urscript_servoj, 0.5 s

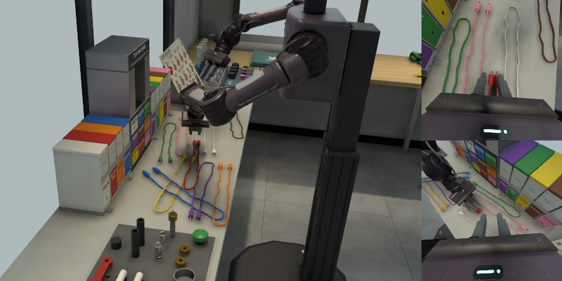R joints 57 100 -70 123 -38 15 69, 441 -301 1025, 43 51 -75, 77 -64 0, 24. L joints 56 12 -86 78 -44 -15 57, 453 -155 834, 9 -56 -82, -99 -16 0, 24. Torso joints 783. Base. Camera 200 1526 1620, 10 -89 -44, -99 -13 5
servoj([0.9975, 1.7459, -1.2188, 2.1542, -0.6665, 0.2627, 1.1969]) # right
rq_move(200) # right
servoj([0.9819, 0.2122, -1.5070, 1.3664, -0.7687, -0.2696, 0.9868]) # left
rq_move(199) # left
set_torso([0.783])
set_base([0.000, 0.000, 0.0000])

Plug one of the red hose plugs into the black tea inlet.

servoj([0.9959, 1.7455, -1.2209, 2.1520, -0.6639, 0.2632, 1.1946]) # right
servoj([0.9484, 0.2581, -1.5572, 1.3269, -0.6981, -0.1981, 0.8966]) # left
rq_move(229) # left
set_base([0.000, 0.000, -0.0002])
